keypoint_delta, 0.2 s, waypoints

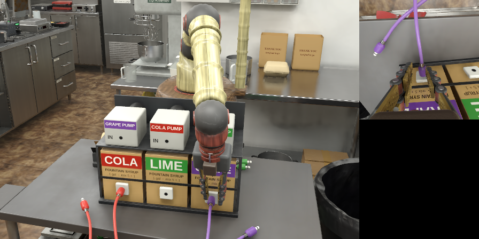R 95 592 905, 8 95 31, -97 0 23, 28. Base. Camera 697, 0 38 93, 100 0 0

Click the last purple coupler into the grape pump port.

R512497489511502475519502498 B500500500
